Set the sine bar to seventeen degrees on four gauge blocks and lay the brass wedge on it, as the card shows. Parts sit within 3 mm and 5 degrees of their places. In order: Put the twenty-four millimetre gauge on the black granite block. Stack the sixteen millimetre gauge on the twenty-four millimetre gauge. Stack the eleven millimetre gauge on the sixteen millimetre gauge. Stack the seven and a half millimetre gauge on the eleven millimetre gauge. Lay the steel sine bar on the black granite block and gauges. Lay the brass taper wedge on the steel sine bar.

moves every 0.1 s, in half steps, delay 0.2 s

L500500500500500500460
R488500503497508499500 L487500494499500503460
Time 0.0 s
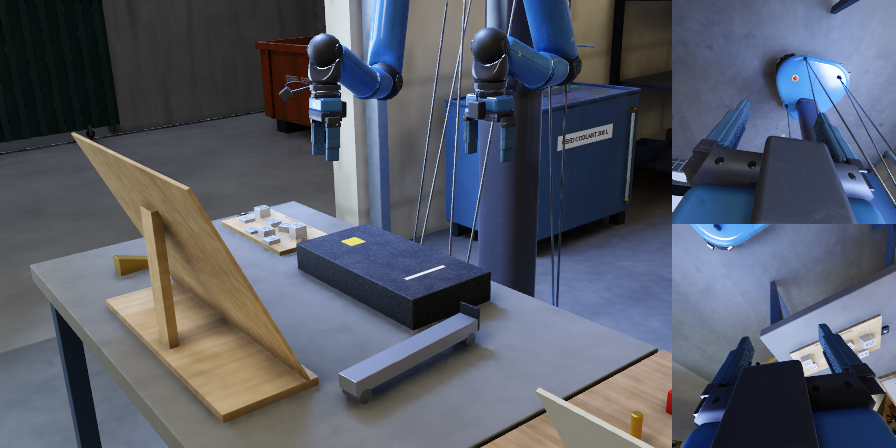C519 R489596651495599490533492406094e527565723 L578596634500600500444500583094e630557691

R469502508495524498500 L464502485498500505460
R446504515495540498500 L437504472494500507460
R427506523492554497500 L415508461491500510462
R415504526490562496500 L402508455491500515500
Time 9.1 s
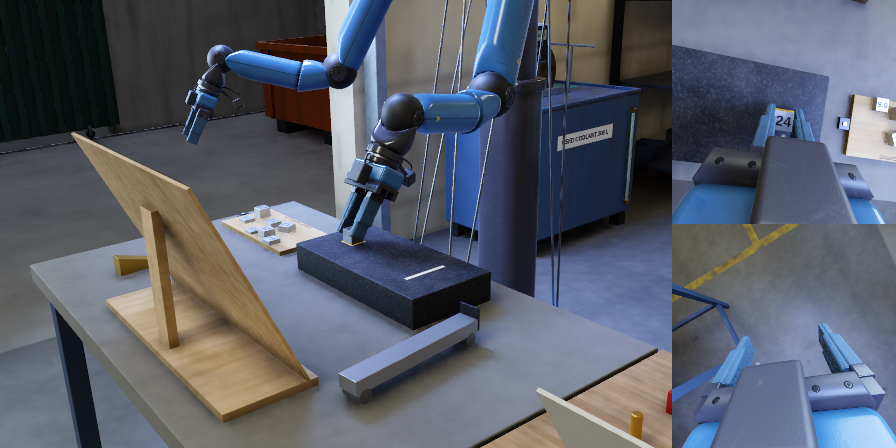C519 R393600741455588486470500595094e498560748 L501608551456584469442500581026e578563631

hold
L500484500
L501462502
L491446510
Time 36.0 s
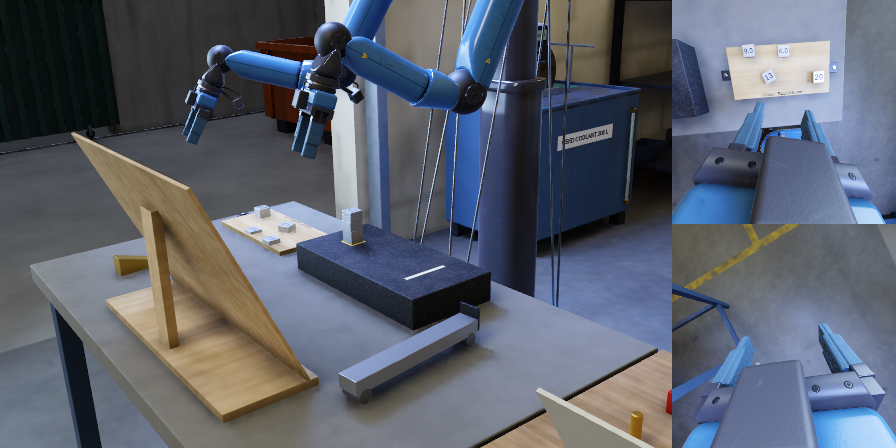C519 R393600741455588486469500595094e498560746 L479585614469594488465500594054e567562645

B516522514
B520528517
B523533519
B526536521
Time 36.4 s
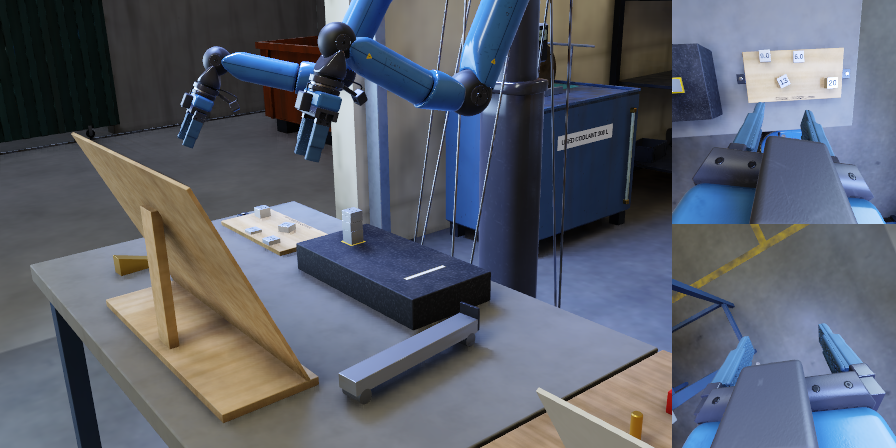C519 R392600724456588484466500594094e497560731 L482585601469594487461500592054e569562632

B528539523
B530543526
B531546527
B533547528
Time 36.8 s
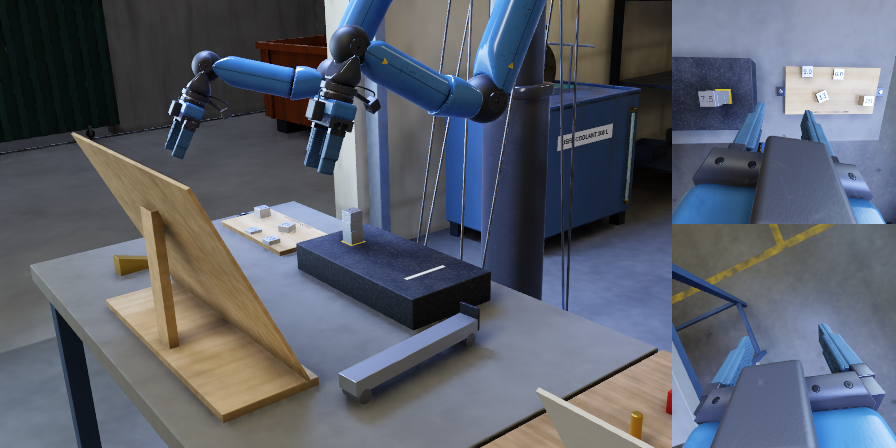C519 R391601690457588481460500592094e496560703 L490585573470594485455500589054e575562610

B534548529
B534548529
B533548528
B533547528
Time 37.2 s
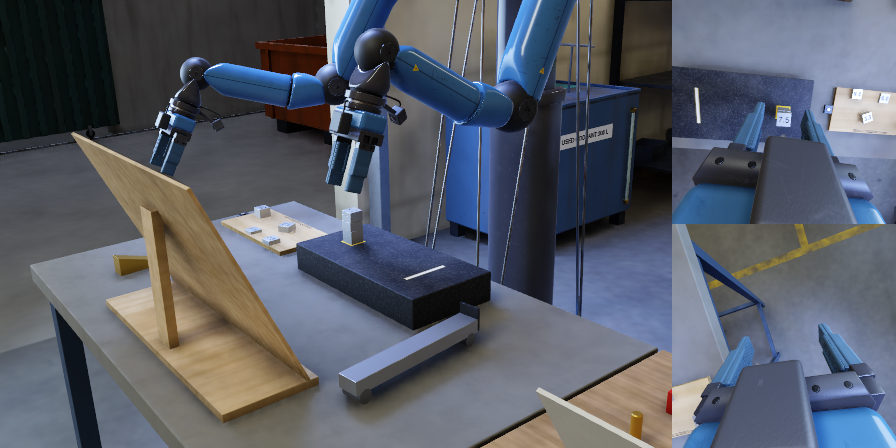C519 R394600647459588478452500588094e497560670 L503586539471594482447500585054e584562584

R501498502 B532545527
B530542525
B527539523
B525535521
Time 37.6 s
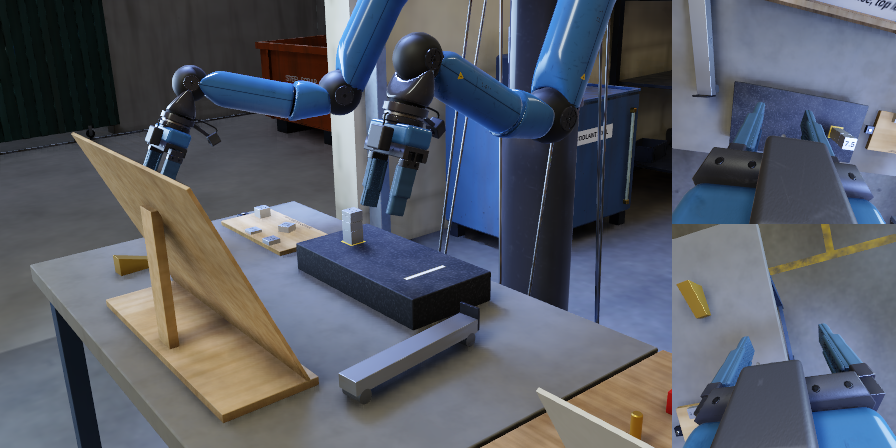C519 R401600606461588474445500583094e501560638 L518586508473594480441500580054e595562560

B522531519
B519526516
B515521513
B511515509
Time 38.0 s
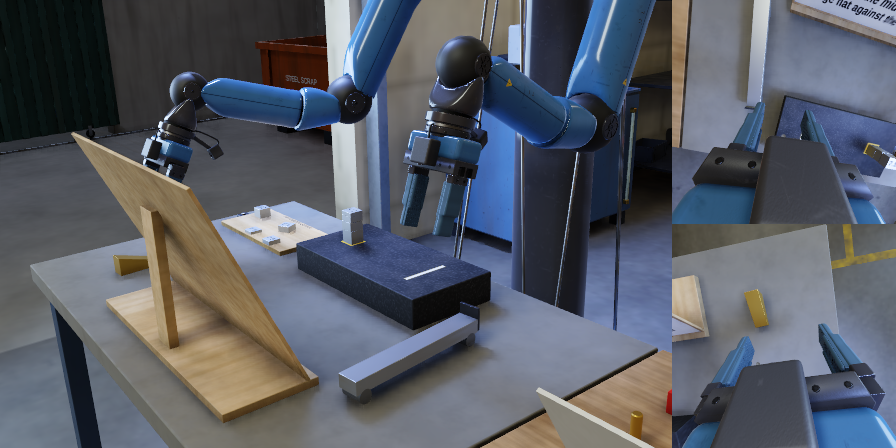C519 R408600576463588472440499580094e505560616 L531586486474594479436500577054e604562543

B507510506
hold
hold
hold
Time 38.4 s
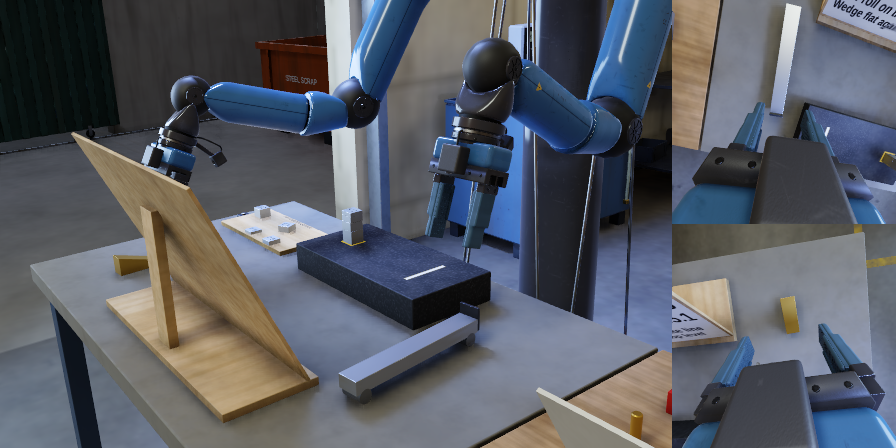C519 R411600564463588471438499578094e507560608 L536586477475594478434500575054e607562538

hold
hold
hold
L500522496
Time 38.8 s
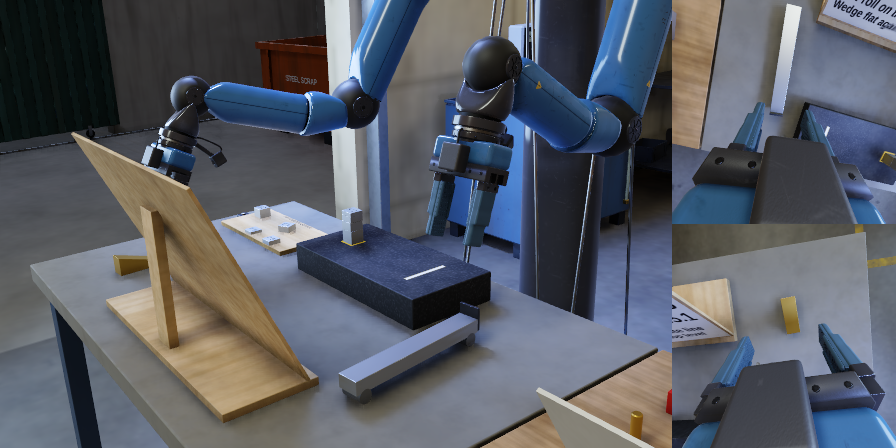C519 R411600566463588471438500578094e507560609 L536585478475594478434500575054e607562538

L497544493
L496566491
L495578489
L495574489
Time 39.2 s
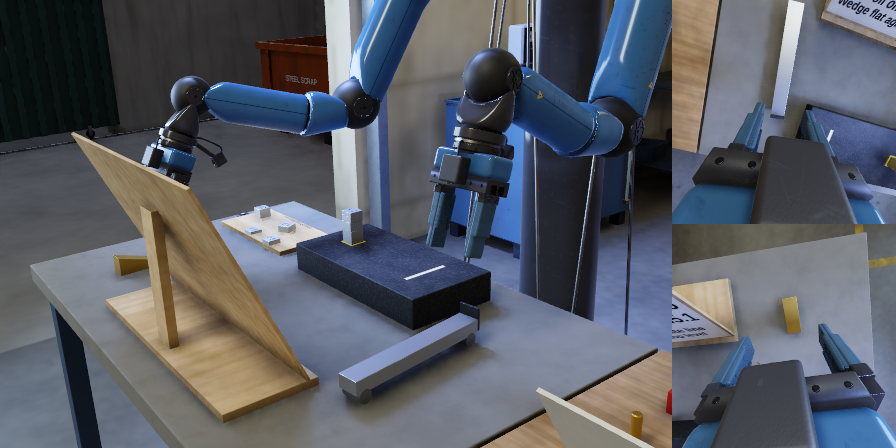C519 R411600565463588471438500578094e507560609 L536592476475594478434500575054e608563539

L496558491499500503500
L498538494
L499522498
L499510498
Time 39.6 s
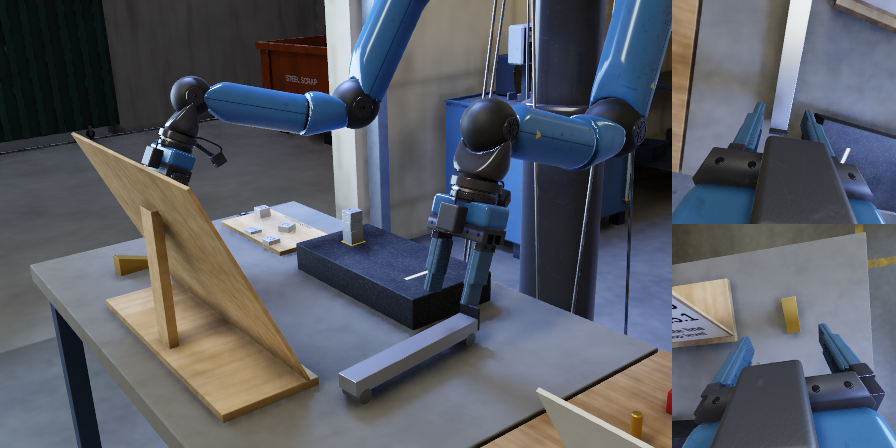C519 R411600565463588471438500578094e507560609 L535607474474594478434500575054e609563539

L500504500
hold
L500500500
hold
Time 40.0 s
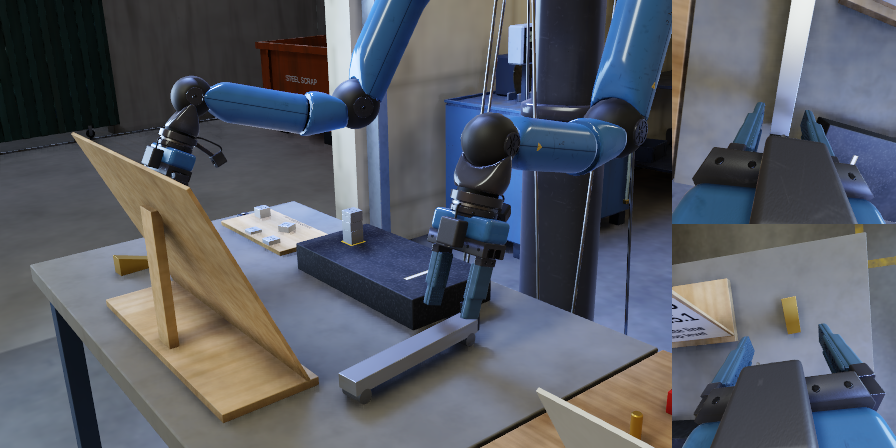C519 R411600565463588471438500578094e507560609 L534609474474594478434500575054e609563539

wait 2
L484502487
L467504472
L453508459
L446514453
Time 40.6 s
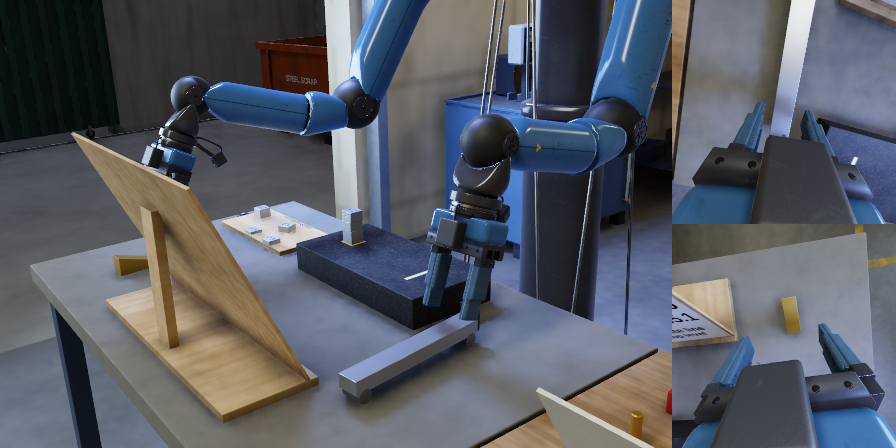C519 R411600565463588471438500578094e507560609 L532610472474594477434500575054e606562537

L455526458
L469538472
L483534485
L494522496
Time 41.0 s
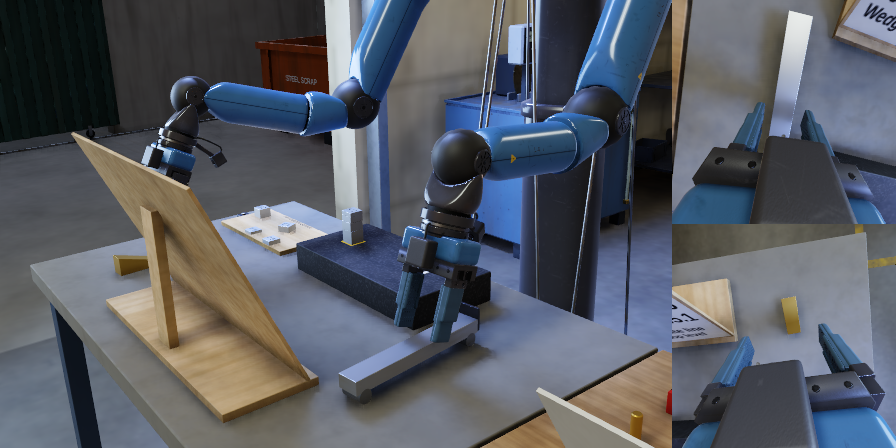C519 R411601565463588471438500578094e507560609 L522615463474594478434500575054e596555528

L500510500
hold
hold
hold
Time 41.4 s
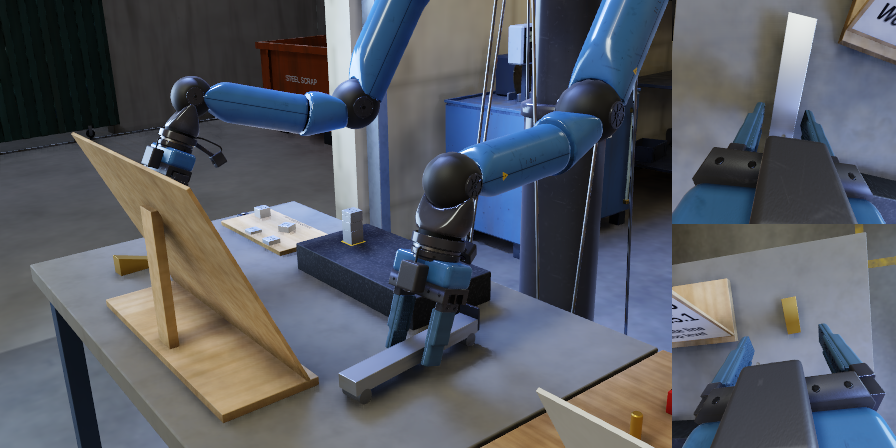C519 R411600565463588471438500578094e507560609 L520619462474594478434500575054e595554527

L500500500500500500460
L501500502500500500460
L501500502500500500460
hold
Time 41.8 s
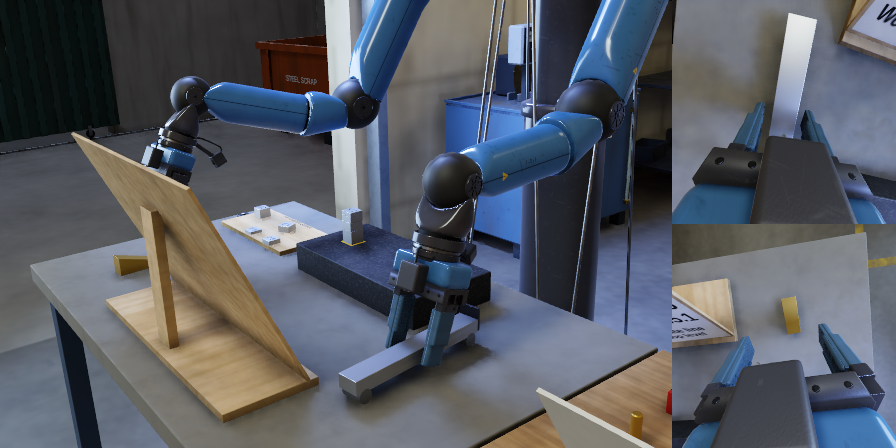C519 R411600565463588471438500578094e507560609 L520619462474594478434500575054e595554527

L500498500500500500460
L500498500500500500467
L500494500
L500476500
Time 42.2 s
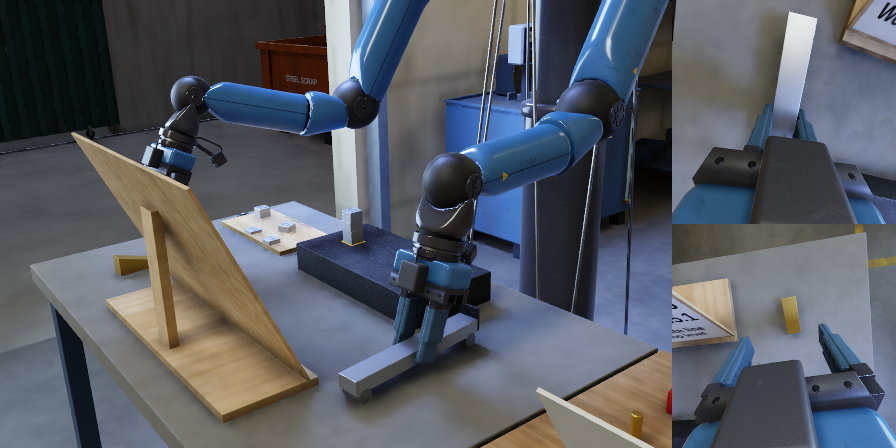C519 R411600565463588471438500578094e507560609 L520619462474594478434500575032e595554527

L499452503500502500500
L494432513499510503500
L495422530498520505500
L496440545499528507500
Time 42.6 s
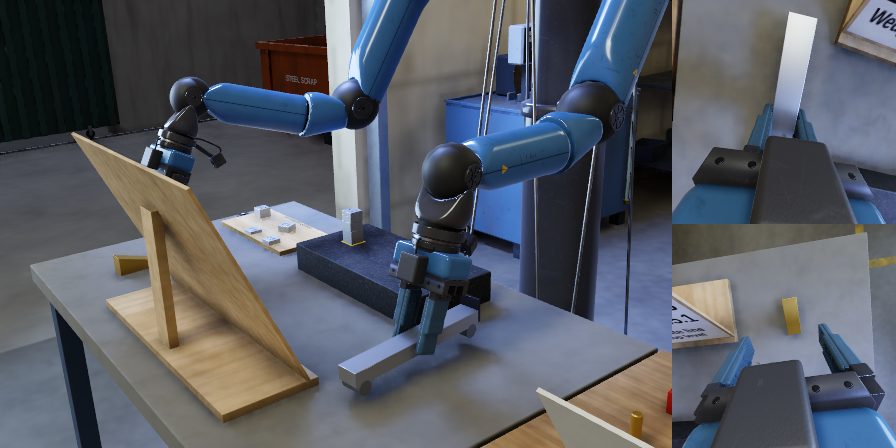C519 R410601565464589471438500578094e507560609 L520613463474594479436499577032e596555528

L494462550497534510500
L495478552499534509500
L492476551501534508500
L492476551499534509500
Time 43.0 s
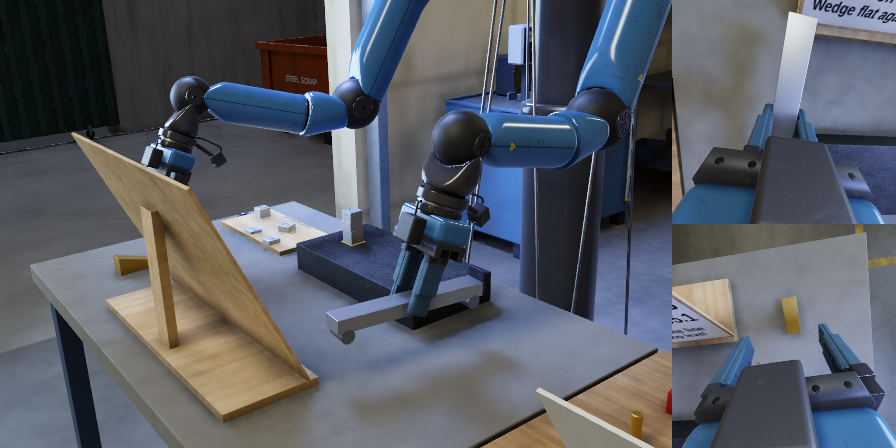C519 R411600565463588471438500578094e507560609 L519606473465593487457497590032e601559533

L495476552499534509500
L496476553499534509500
L496476553501534508500
L496478553501536508500
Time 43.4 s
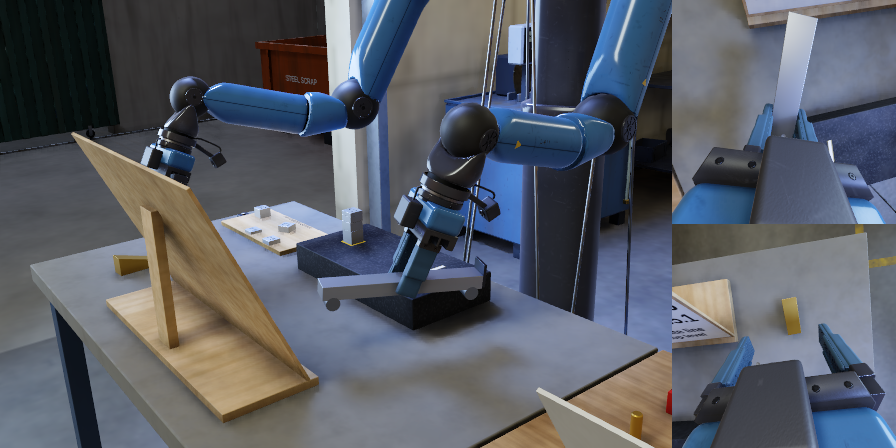C519 R410601565463589471438500578094e507560609 L518603485457590498483495598032e604561537

L498478553501536508500
L498478553501534508500
L498478553501534508500
L498478553499534509500
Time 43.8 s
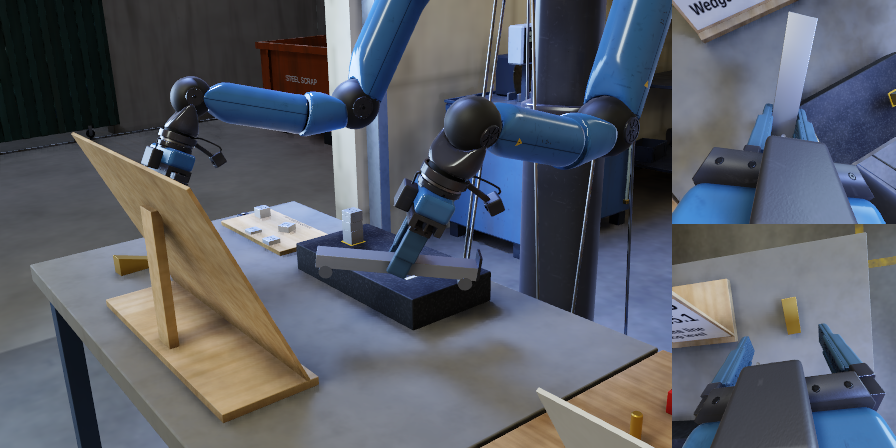C519 R411601565463588471438500578094e507560609 L517600496454588511511493599032e606562539

L500478554501534508500
L500478554501534508500
L499478552501534508500
L499480552500534506500
